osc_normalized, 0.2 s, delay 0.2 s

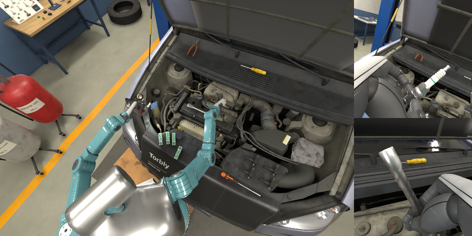R 546 -744 941, 74 -26 -63, -11 -96 27, 0, tips 8 43 124, 17 46 124, 6 45 62. L 535 -234 1168, -20 -86 -46, -96 26 -6, 2, tips 18 -34 106, 19 -57 108, 7 -45 63. Base. Camera -35 -241 2006, 46 -13 -88, -38 -92 -7

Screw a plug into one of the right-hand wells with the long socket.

[0.000, -0.036, 0.002, 0.014, 0.000, -0.015, 1.00, 0.000, 0.000, 0.000, 0.000, 0.000, 0.000, 0.000, 0.000, 0.000, 0.000, 0.000, 0.000, 0.000, 0.000, 0.000, 1.00, 0.000, 0.000, 0.000, 0.000, 0.000, 0.000, 0.000, 0.000, 0.000, 0.000, 0.000, 0.000]
